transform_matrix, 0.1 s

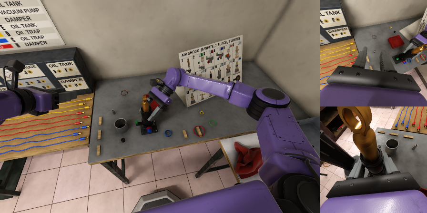R 480 -35 129, -40 72 -57, 88 48 0, 52. L 517 229 289, 69 -39 -61, -50 -87 0, 39. Base. Camera 123 -16 652, 59 -13 -80, -22 -98 0
right matrix: -0.276 0.876 -0.396 0.480 0.497 0.483 0.721 -0.035 0.823 0.002 -0.568 0.129; gripper: 0.052
left matrix: 0.530 -0.499 0.686 0.517 -0.305 -0.867 -0.394 0.229 0.791 0.000 -0.611 0.289; gripper: 0.039
base: 0.000 0.000 0.000

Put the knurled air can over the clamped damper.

right matrix: -0.275 0.876 -0.396 0.480 0.497 0.483 0.721 -0.035 0.823 0.002 -0.568 0.123; gripper: 0.043
left matrix: 0.529 -0.499 0.686 0.517 -0.305 -0.867 -0.395 0.229 0.792 0.000 -0.611 0.290
